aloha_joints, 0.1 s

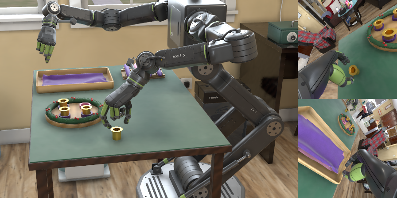R joints 70 28 -48 58 88 -82 -75, 622 -177 100, 24 1 -97, -1 100 0, 5, tips 15 32 124, 16 61 125, 6 44 74, -10 40 66, -22 39 60. L joints 41 97 -54 121 58 -50 54, 404 442 62, 0 0 -100, -97 -24 0, 47, tips 15 -16 124, 24 -78 125, 6 -78 125, -10 -40 66, -21 -39 59. Torso joints 306. Base. Camera 594 1853 720, -19 -91 -38, -98 20 1
[0.717, 1.694, -0.944, 2.107, 1.015, -0.878, 0.940, 0.49, 0.015, -0.016, 0.124, 0.024, -0.078, 0.125, 0.006, -0.078, 0.125, -0.010, -0.040, 0.066, -0.021, -0.039, 0.059, 1.230, 0.494, -0.832, 1.012, 1.544, -1.434, -1.306, 0.05, 0.015, 0.032, 0.124, 0.016, 0.061, 0.125, 0.006, 0.044, 0.074, -0.010, 0.040, 0.066, -0.022, 0.039, 0.060, 0.306, 0.000, 0.000, 0.000]

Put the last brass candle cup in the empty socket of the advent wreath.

[0.712, 1.689, -0.949, 2.105, 1.002, -0.874, 0.949, 0.49, 0.015, -0.015, 0.124, 0.024, -0.077, 0.125, 0.006, -0.078, 0.125, -0.010, -0.040, 0.066, -0.021, -0.039, 0.059, 1.230, 0.495, -0.831, 1.013, 1.544, -1.434, -1.305, 0.05, 0.015, 0.033, 0.124, 0.015, 0.061, 0.125, 0.006, 0.044, 0.074, -0.010, 0.040, 0.066, -0.021, 0.039, 0.060, 0.306, 0.000, 0.000, 0.000]
